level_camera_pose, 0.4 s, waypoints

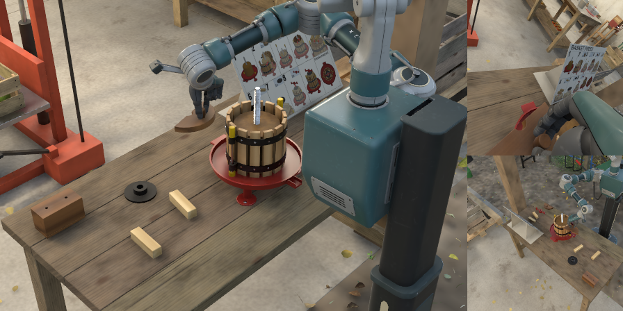R -87 977 1515, -1 100 1, 16 -1 99, 12, tips 15 31 124, 24 57 126, 6 59 125, -10 43 56, -22 42 51. Base. Camera 1258, 0 59 80, 100 0 0
R478744629499600501516499599012t500500500i500500500m500500500r500500500l500500500 B500500500

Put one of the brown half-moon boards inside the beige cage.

R513742619498600501531499595000t500511497i499495498m500494498r500499500
